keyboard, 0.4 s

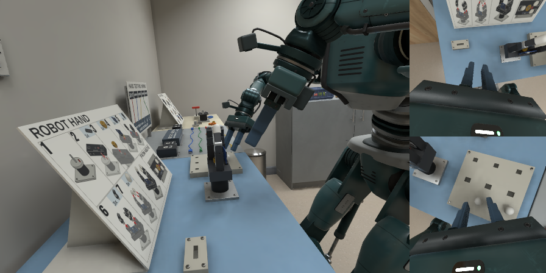R 75 231 809, -47 82 -32, -56 0 83, 40. L 80 96 387, -48 86 16, 30 0 95, 18. Base. Camera 301, -2 22 97, 100 8 0

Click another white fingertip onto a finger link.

R> a6 f20 s4
